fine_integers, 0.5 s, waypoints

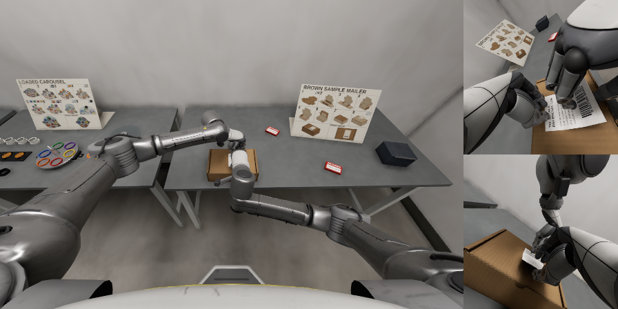R 586 -19 115, 43 0 -90, 90 -1 43, 22, tips 15 31 134, 25 69 135, 7 69 135, -12 70 132. L 675 -22 93, -1 3 -100, -37 93 3, 9, tips 16 -38 134, 25 -63 135, 7 -63 135, -11 -64 131. Base. Head 0 50. Camera 130 0 722, 64 0 -77, 0 -100 0
58598,-1935,11536,19828,19713,4399,2187,1530,3098,13447,2461,6888,13507,666,6921,13549,-1162,6966,13163,67535,-2218,9324,5890,-30854,-407,876,1643,-3775,13426,2458,-6252,13523,666,-6290,13531,-1091,-6358,13099,0,0,0,4,8717

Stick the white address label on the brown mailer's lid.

58715,-1943,11456,19833,19711,4397,2156,1531,3198,13447,2459,6895,13506,664,6929,13547,-1159,6924,13160,67682,-2207,9241,5888,-30844,-400,1438,1657,-3763,13430,2652,-7018,13774,678,-6634,13706,-1089,-6356,13101,5,2,0,-4,8712
